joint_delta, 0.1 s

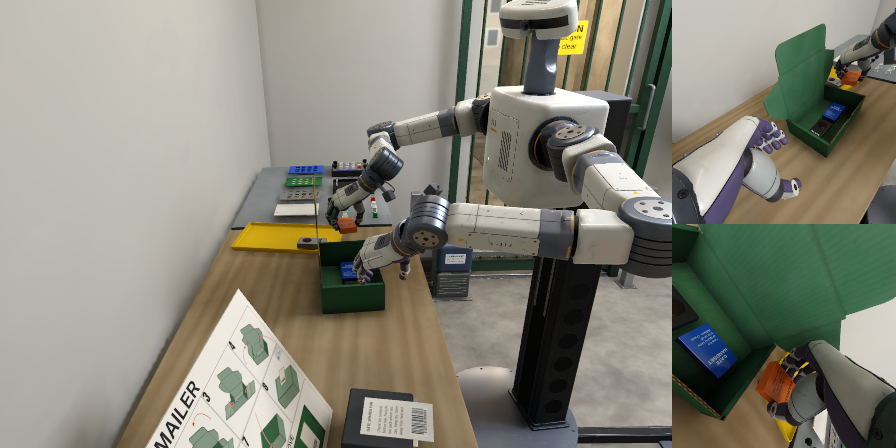R joints 71 29 -84 113 32 -100 65, 527 -96 970, 4 -34 -94, 99 11 0, 44, tips 15 14 124, 21 73 125, 4 74 125, -12 69 122, -27 71 109. L joints 66 79 -70 107 112 -52 -4, 486 291 1033, -20 -37 -91, -87 49 0, 54, tips 15 -12 124, 21 -82 126, 4 -82 126, -13 -82 121, -28 -84 109. Torso joints 743. Base. Camera 660 1113 1528, -8 -91 -42, -99 10 -3

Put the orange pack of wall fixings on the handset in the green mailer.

R496374498408493439555485t499518497i500491499m500495499r501498499l500500500 L500501500501500501500501t500500500i500500500m500500500r500500500l500501500 B500500500
